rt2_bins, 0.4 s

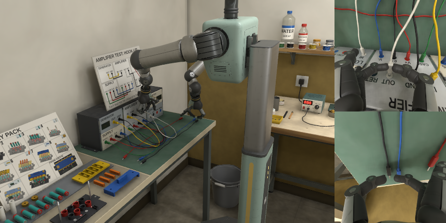R 366 -326 30, 7 -25 -97, 100 -5 8, 14, tips 0 -17 129, 23 100 131, 0 15 130, -23 100 131. L 602 -64 123, 22 -15 -96, 12 98 -13, 5, tips 0 13 128, 23 -77 145, 0 -10 131, -23 -77 145. Base. Camera -407 1434 815, 46 -81 -36, -88 -48 -3

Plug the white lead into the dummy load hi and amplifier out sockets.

0 128 128 128 128 128 128 226 128 128 128 128 128 128 128 128 128 128 128 128 136 126 124 127 127 128 255 128 128 128 128 128 128 128 128 128 128 128 128 128 128 128
